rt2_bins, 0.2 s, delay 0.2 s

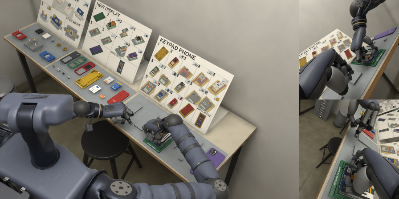R 504 -99 13, 0 0 -100, 34 94 0, 18, tips 17 24 106, 17 70 108, 7 45 63, -10 42 56, -22 42 51. L 505 14 63, 34 -47 -82, -48 66 -58, 0, tips 20 -44 81, 18 -47 124, 7 -44 75, -10 -40 66, -22 -39 60. Base. Camera -264 -514 1177, 60 34 -72, 49 -87 0

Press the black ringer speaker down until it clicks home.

0 131 97 133 125 131 84 211 128 129 128 128 128 128 128 127 132 128 126 130 128 127 131 128 124 127 131 130 128 255 128 128 128 128 128 128 128 128 128 128 128 128 128 128 128 128 128 128
